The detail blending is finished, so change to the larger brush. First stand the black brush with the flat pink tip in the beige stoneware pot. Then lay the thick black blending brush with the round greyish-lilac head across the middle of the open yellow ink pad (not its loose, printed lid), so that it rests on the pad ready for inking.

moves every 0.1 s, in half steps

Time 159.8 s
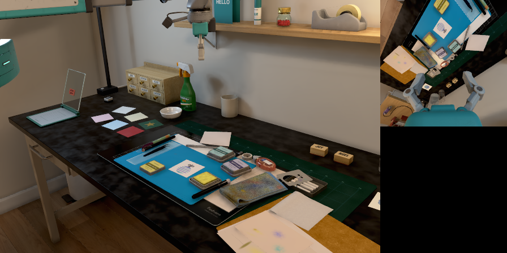C522 R508548501500600499505501600070e486499492

R500500500500500500460
R495500520501492498460
R486500549504482493460
R475498579507472486460
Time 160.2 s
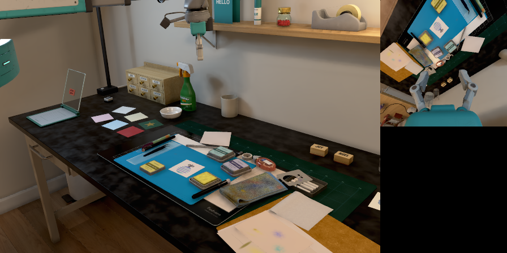C522 R507548509504600501495499600054e484499495

R465498602507462481460
R458496613509458481468
R452494614509456481500
R447492611509456479500
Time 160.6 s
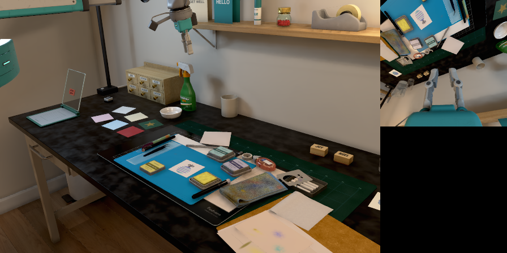C522 R498547533517598510464497593018e471499512

R442490609509458479500
R438490608511458480500
R435488604511458480500
R439488589510464483500
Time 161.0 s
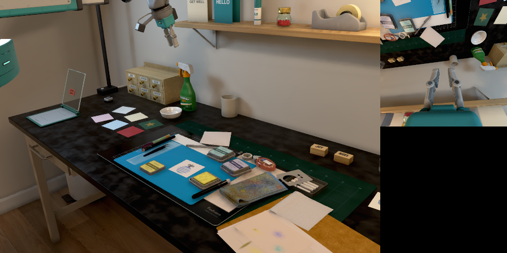C522 R485545556526594523437499578017e456499526

R451490565507472488500
R470494537504482493500
R488498516
hold
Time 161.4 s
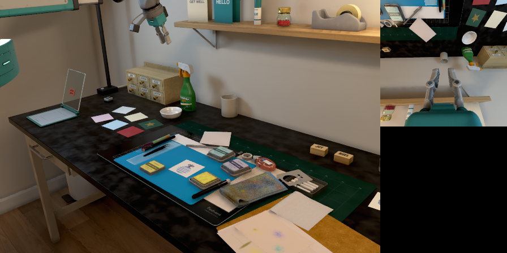C522 R479544563528592528429500570017e449499531

hold
hold
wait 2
R500504500
R500512500e499512498
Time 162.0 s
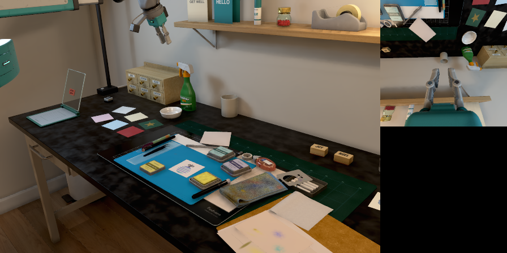C522 R479544563528592528429500571017e449499531

R500520500e499520498
R500528500e499528498
R500534500e499536498
R500542500e500540500
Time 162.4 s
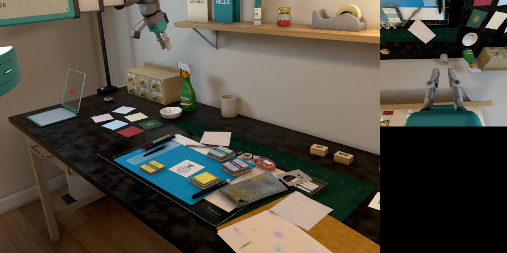C522 R479550563528592528429500571017e449505531

R500550500e502544501
R500556500e503544503
R500558500e503544503
R499554498e502544499
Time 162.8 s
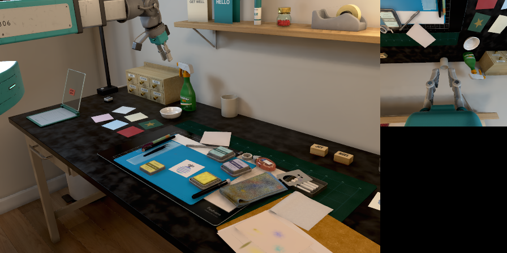C522 R479560563527592527429500571017e450515532

R499554498e499544498
R500552500e500544500
R500556500e501544502
R500554500e501544502
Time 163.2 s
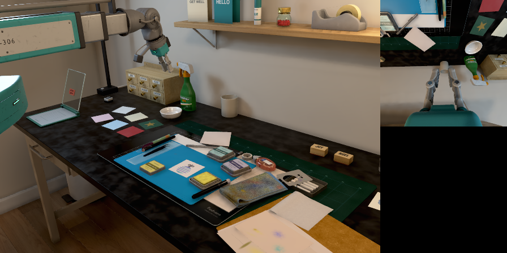C522 R479570563527592527429500571017e450525532

R500554500e500544500
R500556500e500544500
R500554500e500544500
R500554500e500544500
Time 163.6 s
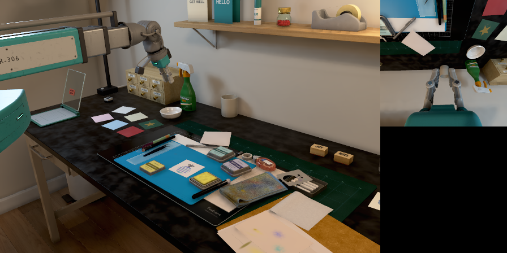C522 R479580563527592527429500571017e450535532

R500556500e500544500
R500556500e500544500
R500556500e500544500
R500554500e500544500
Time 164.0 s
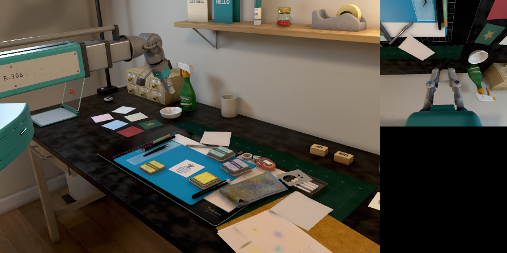C522 R479590563527592527429500571017e450545532

R500554500e500544500
R500554500e499544498
R500554500e500544500
R500554500e500544500
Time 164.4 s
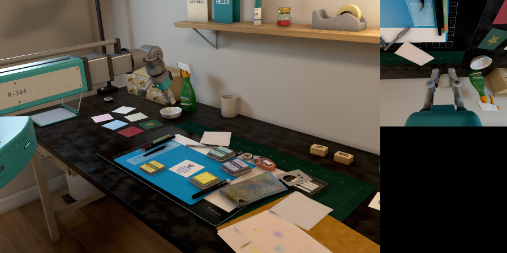C522 R480600563527592527429500571017e450555532

R500554500e500544500
R500552500e500544500
R500556500e500544500
R500554500e500544500
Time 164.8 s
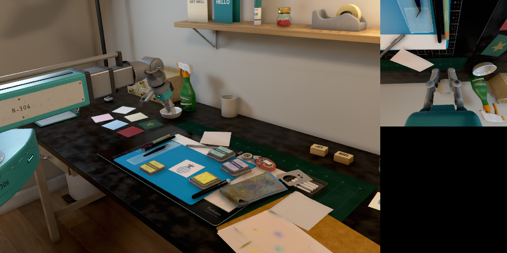C522 R480610563527592527429500571017e450565532

R500554500e500544500
R499550498e499544498
R500544500e497544495
R500534500e497536497
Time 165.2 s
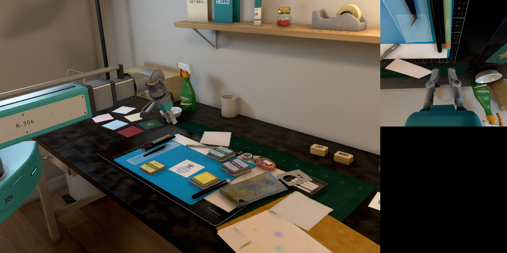C522 R480620563528592528429500571017e449575531

R500520500e498522499
R500508500e499510498
hold
R500500500
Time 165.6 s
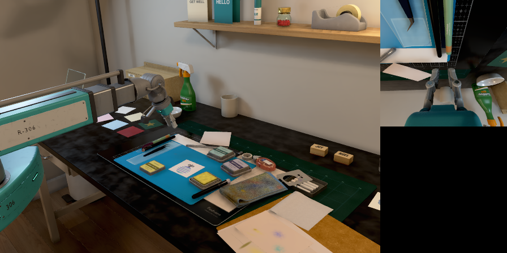C522 R480623563528592528429500571017e449578531

hold
hold
R510498499503500497500
R518496499505500495500
R515496500
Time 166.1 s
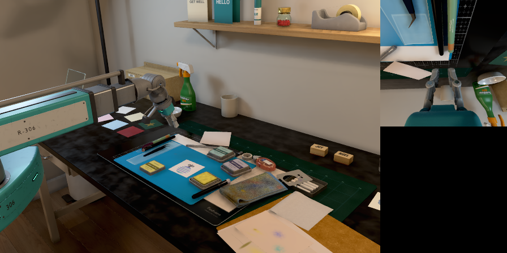C522 R482623563530591530429500571017e450578530

R507498502502500499500
hold
hold
hold
R499504498
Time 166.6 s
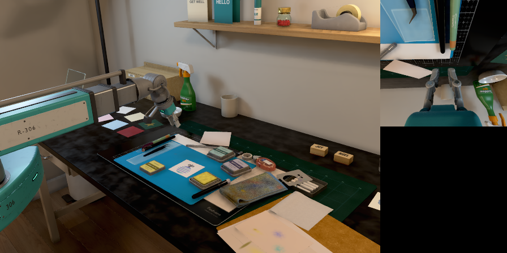C522 R482622563530591530429500571017e451578530

R500518500e498520499
R500534500e498534501
R500546500e501542502
R500546500e500544500
